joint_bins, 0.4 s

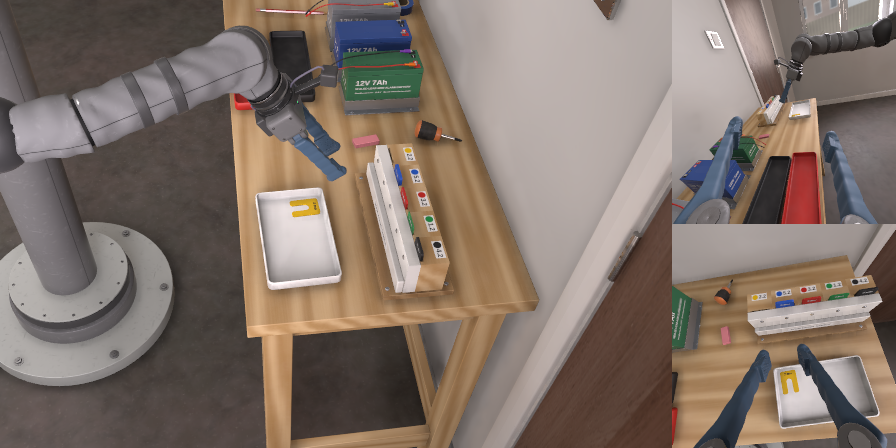R joints 65 35 -63 82 -146 78 -1, 735 -182 124, 53 20 -82, 36 -93 0, 42. L joints -8 55 -4 128 112 -34 116, 472 179 217, 57 -81 -15, -78 -47 -42, 124. Camera 862 -1003 914, -9 65 -75, 98 20 6

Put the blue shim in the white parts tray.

121 105 147 92 122 71 133 87 128 128 128 128 128 128 128 255
